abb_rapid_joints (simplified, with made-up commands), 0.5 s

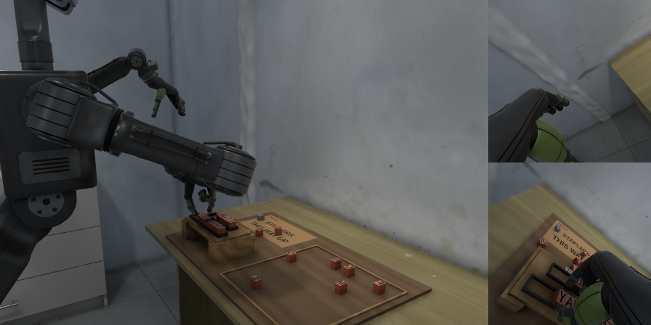R joints 66 19 -92 121 26 -100 97, 395 0 110, 5 -1 -100, 100 -1 5, 17, tips 15 24 124, 15 68 125, 6 43 68, -10 42 59, -22 41 53. L joints 84 79 -56 106 77 -85 30, 462 419 354, -1 0 -100, -100 -9 1, 96, tips 15 12 123, 21 -106 124, 4 -106 125, -13 -107 122, -28 -104 102. Torso joints 407. Base. Camera -33 -952 462, 50 84 -20, 86 -52 -1
T_ROB_R: MoveAbsJ [66.3,19.2,-91.8,121.0,26.3,-100.4,96.9], v10, fine, tool0;
T_ROB_R: g_MoveTo 17.3;
T_ROB_R: Set_thumb [15.1,23.5,124.3];
T_ROB_R: Set_index [15.4,68.3,125.3];
T_ROB_R: Set_middle [6.5,43.3,67.7];
T_ROB_R: Set_ring [-9.9,41.8,58.6];
T_ROB_R: Set_little [-21.9,40.8,53.1];
T_ROB_L: MoveAbsJ [83.6,79.2,-56.2,106.1,77.4,-85.3,29.6], v10, fine, tool0;
T_ROB_L: g_MoveTo 96.0;
T_ROB_L: Set_thumb [15.1,12.0,123.1];
T_ROB_L: Set_index [21.1,-105.7,124.2];
T_ROB_L: Set_middle [4.0,-106.2,125.3];
T_ROB_L: Set_ring [-12.5,-106.9,121.5];
T_ROB_L: Set_little [-28.1,-104.4,102.2];
Set_torso [406.9];
Set_base [0.0,0.0,0.0];

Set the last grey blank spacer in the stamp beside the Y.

T_ROB_R: MoveAbsJ [69.6,18.8,-90.5,110.8,29.4,-88.8,87.9], v150, fine, tool0;
T_ROB_R: g_MoveTo 19.7;
T_ROB_R: Set_thumb [15.1,23.1,124.3];
T_ROB_R: Set_index [15.3,71.5,125.2];
T_ROB_R: Set_middle [6.5,43.4,74.1];
T_ROB_R: Set_ring [-9.8,40.7,63.9];
T_ROB_R: Set_little [-21.5,39.7,57.8];
T_ROB_L: MoveAbsJ [83.7,79.1,-56.2,106.0,77.4,-85.3,29.5], v10, fine, tool0;
